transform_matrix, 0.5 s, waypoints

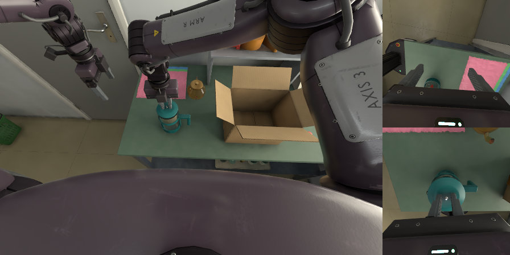R 457 119 964, 0 0 -100, 8 -100 0, 20. L 499 346 1021, 0 0 -100, 100 9 0, 102. Base. Camera 120 6 1432, 46 2 -89, 4 -100 0
right matrix: 0.997 0.083 0.004 0.457 0.083 -0.997 -0.002 0.119 0.004 0.003 -1.000 0.964; gripper: 0.020
left matrix: -0.090 0.996 0.001 0.499 0.996 0.090 -0.002 0.346 -0.002 0.001 -1.000 1.021; gripper: 0.102
base: 0.000 0.000 0.000

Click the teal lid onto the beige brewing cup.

right matrix: 0.996 0.084 0.005 0.458 0.084 -0.996 -0.001 0.118 0.005 0.002 -1.000 0.987; gripper: 0.050
left matrix: -0.099 0.995 0.013 0.495 0.992 0.099 -0.081 0.336 -0.082 0.005 -0.997 1.018; gripper: 0.108
